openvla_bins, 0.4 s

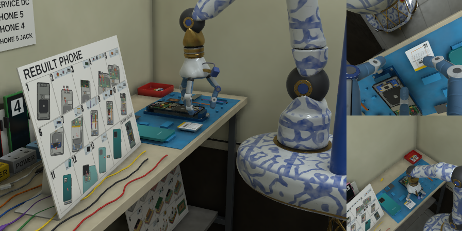R 71 -30 1429, 7 95 30, -99 10 -9, 76, tips 0 -46 147, 40 23 146, -40 23 147. Base. Camera 477, 0 -95 -31

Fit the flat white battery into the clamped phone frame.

128 136 113 130 180 141 137 128 128 128 128 128 128 128 128 128 128 128 128
